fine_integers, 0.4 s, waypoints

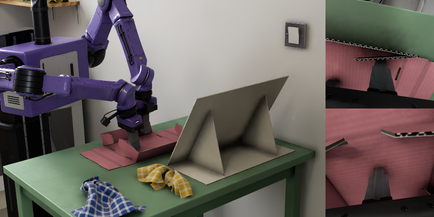R 474 -4 17, 7 19 -98, -95 32 0, 0. L 429 116 35, 0 0 -100, 31 95 0, 0. Base. Camera 1570 -1428 685, -54 79 -28, 83 56 -3
47393,-416,1713,-17359,24098,1771,0,42866,11568,3472,4989,30968,-17,0,0,0,0

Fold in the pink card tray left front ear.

47666,-343,398,-17351,24079,1823,0,43269,11830,3654,4994,31002,-35,0,11,1,3
